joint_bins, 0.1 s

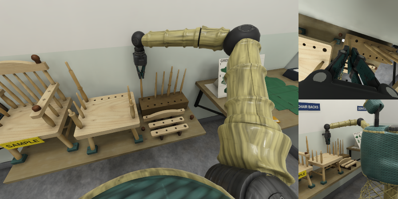R joints 117 44 63 93 109 82 -128, 804 -268 352, 0 0 -100, -17 -99 0, 9. Torso joints 544. Base. Head -24 43. Camera 127 -35 778, 67 -29 -68, -40 -92 0

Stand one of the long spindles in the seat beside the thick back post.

132 126 130 125 132 133 128 0 128 128 128 128 128 128
